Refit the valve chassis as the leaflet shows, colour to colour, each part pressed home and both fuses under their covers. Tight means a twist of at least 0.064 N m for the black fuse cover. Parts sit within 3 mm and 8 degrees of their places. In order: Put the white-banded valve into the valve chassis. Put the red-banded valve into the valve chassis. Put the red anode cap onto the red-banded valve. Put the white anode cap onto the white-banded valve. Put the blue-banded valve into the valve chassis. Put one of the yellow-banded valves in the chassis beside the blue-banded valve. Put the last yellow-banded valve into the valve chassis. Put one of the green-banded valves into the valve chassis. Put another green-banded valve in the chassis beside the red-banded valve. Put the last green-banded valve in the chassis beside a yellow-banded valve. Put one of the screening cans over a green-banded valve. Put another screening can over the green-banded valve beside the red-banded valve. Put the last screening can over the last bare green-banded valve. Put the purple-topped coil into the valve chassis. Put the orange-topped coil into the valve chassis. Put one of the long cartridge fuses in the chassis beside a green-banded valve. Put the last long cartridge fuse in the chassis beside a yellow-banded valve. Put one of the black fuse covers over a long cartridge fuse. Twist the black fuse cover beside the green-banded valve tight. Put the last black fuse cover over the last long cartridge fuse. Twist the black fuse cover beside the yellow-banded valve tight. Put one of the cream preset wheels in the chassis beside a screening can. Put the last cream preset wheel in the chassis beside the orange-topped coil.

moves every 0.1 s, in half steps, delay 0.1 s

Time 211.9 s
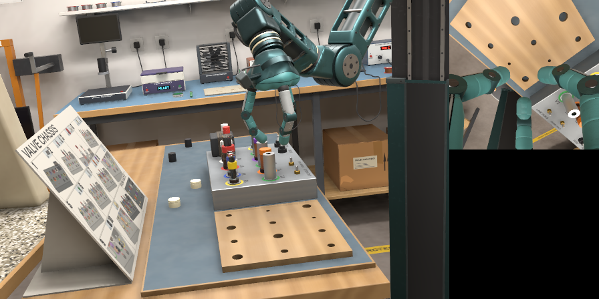C515 R520557491499600500461500592037t500473652i523513652m477514652e559533541

R498502501
hold
R501500502
hold
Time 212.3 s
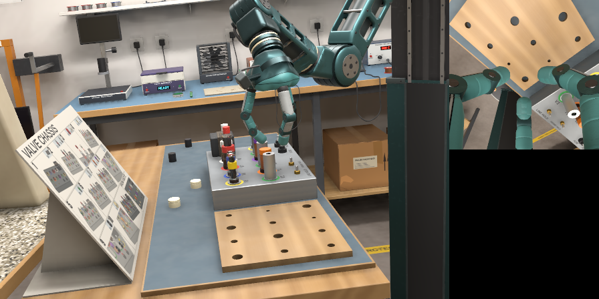C515 R520557492500600500461500592037t500473652i523513652m477514652e559533541

hold
hold
B496500494
B489500483
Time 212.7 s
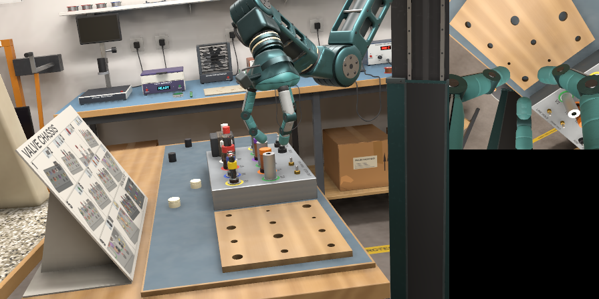C515 R520557492500600500461500592037t500473652i523513652m477514652e559533542

B482501470
R502496509 B475501459
B468501449
B463502441
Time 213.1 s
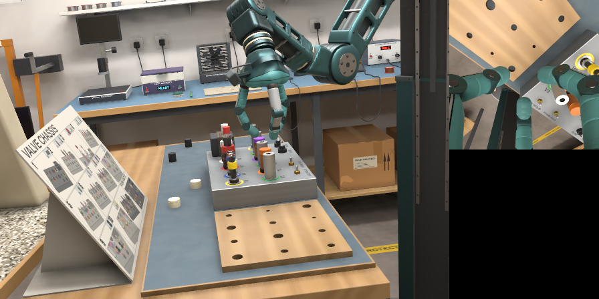C515 R517557508500600500471500596037t500473652i523513652m477514652e560533552

B459502432
B457503429
R500500500 B455503425
B454503425
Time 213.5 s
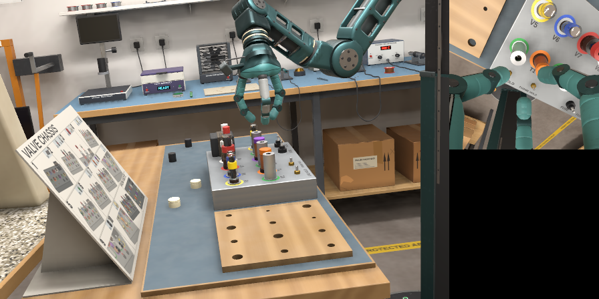C515 R516557543500600500492500600037t500473652i523513652m477514652e568533575

B454503426
R502498499 B457503429
B460503435
B464502442
